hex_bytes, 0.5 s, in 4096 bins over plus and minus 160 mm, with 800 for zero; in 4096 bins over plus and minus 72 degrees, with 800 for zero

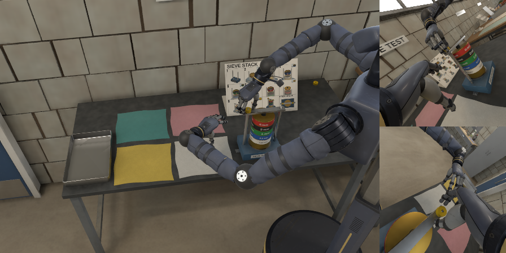R 242 1038 1194, 0 100 0, -84 0 -54, 45, tips 15 16 125, 24 77 125, 6 76 125, -10 40 66, -22 39 60. L 101 1102 1118, 38 82 43, -54 58 -61, 96, tips 15 12 123, 21 -106 124, 4 -106 125, -13 -107 122, -28 -104 102. Base. Camera 1324, -2 69 72, 100 3 0

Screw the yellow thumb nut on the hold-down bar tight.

7FD7F17FC8058093C086C800800800800800800800800800800800800800800800800800800800800800000800800800800800800800800800800800800800800800800800800
